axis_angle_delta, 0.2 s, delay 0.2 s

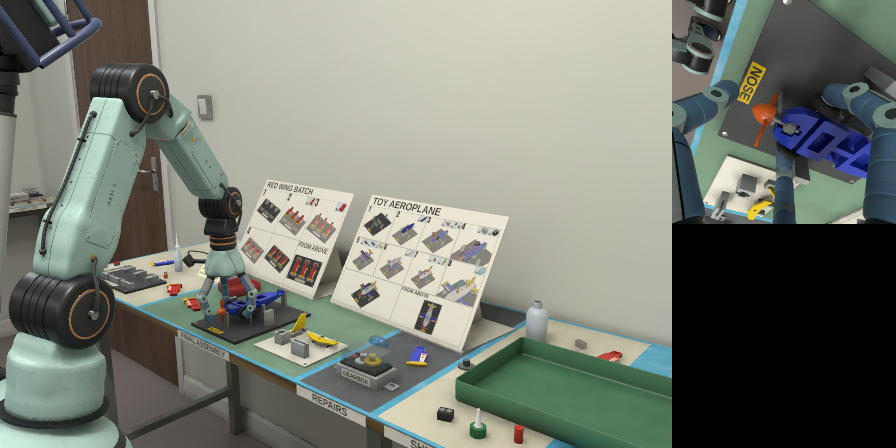R 367 120 45, 1 -1 -100, 100 -1 1, 77, tips 0 -50 146, 39 23 146, -39 23 146. Base. Camera -391 -948 518, 71 67 -21, 69 -73 -2

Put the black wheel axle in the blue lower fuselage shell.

position: 0.1 0.0 0.0; gripper: 7.7; thumb: 0.0 -0.1 0.0; index: -0.3 0.4 -0.1; middle: 0.3 0.4 0.0
base: 0.0 0.0 0.0
